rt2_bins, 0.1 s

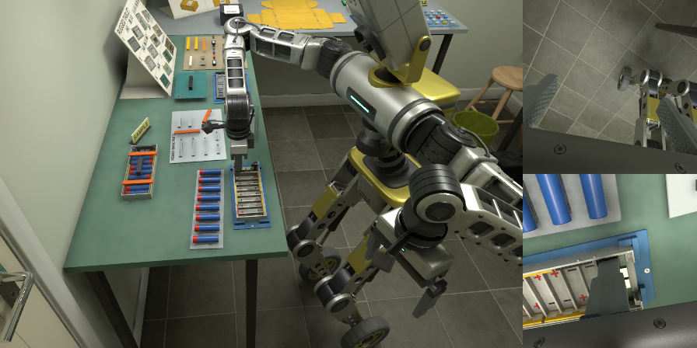R 361 -180 855, 0 0 -100, -30 -95 0, 0. L 300 400 1060, 0 0 -100, 6 -100 0, 110. Base. Camera 658 625 1623, -31 -66 -68, -92 40 2

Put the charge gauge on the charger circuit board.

0 128 128 125 128 128 128 255 128 128 128 128 128 128 0 128 128 128
